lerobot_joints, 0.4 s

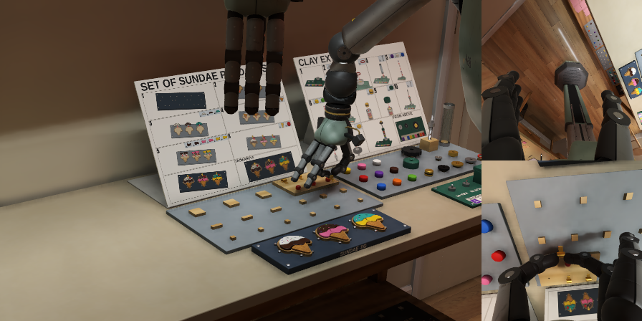R joints 48 95 -95 86 -42 8 45, 269 -661 54, 3 3 -100, 78 62 5, 6, tips 0 -13 129, 23 92 138, 0 10 130, -23 91 138. L joints 153 32 -127 114 -72 47 -108, 448 185 507, 0 0 -100, 0 -100 0, 126, tips 0 76 145, 23 -74 147, 0 -74 147, -23 -74 147. Torso joints 812. Base. Camera 434 1120 765, 3 -93 -36, -100 -4 4
{"right_j1.pos": 48.3, "right_j2.pos": 94.7, "right_j3.pos": -94.6, "right_j4.pos": 86.0, "right_j5.pos": -42.1, "right_j6.pos": 8.0, "right_j7.pos": 45.2, "right_grip.pos": 5, "right_thumb_x.pos": 0.0, "right_thumb_y.pos": -13.3, "right_thumb_z.pos": 129.0, "right_index_x.pos": 23.0, "right_index_y.pos": 91.5, "right_index_z.pos": 138.0, "right_middle_x.pos": 0.0, "right_middle_y.pos": 10.5, "right_middle_z.pos": 130.5, "right_ring_x.pos": -23.0, "right_ring_y.pos": 91.4, "right_ring_z.pos": 138.1, "left_j1.pos": 152.5, "left_j2.pos": 31.8, "left_j3.pos": -126.9, "left_j4.pos": 113.8, "left_j5.pos": -71.7, "left_j6.pos": 46.8, "left_j7.pos": -107.6, "left_grip.pos": 100, "left_thumb_x.pos": 0.0, "left_thumb_y.pos": 75.7, "left_thumb_z.pos": 144.9, "left_index_x.pos": 23.0, "left_index_y.pos": -74.0, "left_index_z.pos": 146.6, "left_middle_x.pos": 0.0, "left_middle_y.pos": -74.0, "left_middle_z.pos": 146.6, "left_ring_x.pos": -23.0, "left_ring_y.pos": -74.0, "left_ring_z.pos": 146.6, "t1.pos": 812.0, "forward.pos": 0.0, "left.pos": 0.0, "turn_left.pos": 0.0}

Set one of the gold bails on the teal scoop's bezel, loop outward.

{"right_j1.pos": 44.8, "right_j2.pos": 100.1, "right_j3.pos": -96.5, "right_j4.pos": 109.6, "right_j5.pos": -36.7, "right_j6.pos": -6.1, "right_j7.pos": 55.1, "right_grip.pos": 0, "right_thumb_x.pos": 0.0, "right_thumb_y.pos": -11.7, "right_thumb_z.pos": 128.1, "right_index_x.pos": 23.0, "right_index_y.pos": 90.8, "right_index_z.pos": 137.8, "right_middle_x.pos": 0.0, "right_middle_y.pos": 6.6, "right_middle_z.pos": 128.1, "right_ring_x.pos": -23.0, "right_ring_y.pos": 91.3, "right_ring_z.pos": 138.2, "left_j1.pos": 152.5, "left_j2.pos": 31.7, "left_j3.pos": -126.9, "left_j4.pos": 113.8, "left_j5.pos": -71.6, "left_j6.pos": 46.8, "left_j7.pos": -107.6, "left_grip.pos": 100, "left_thumb_x.pos": 0.0, "left_thumb_y.pos": 75.7, "left_thumb_z.pos": 144.9, "left_index_x.pos": 23.0, "left_index_y.pos": -74.0, "left_index_z.pos": 146.6, "left_middle_x.pos": 0.0, "left_middle_y.pos": -74.0, "left_middle_z.pos": 146.6, "left_ring_x.pos": -23.0, "left_ring_y.pos": -74.0, "left_ring_z.pos": 146.6, "t1.pos": 812.0, "forward.pos": 0.0, "left.pos": 0.0, "turn_left.pos": 0.0}
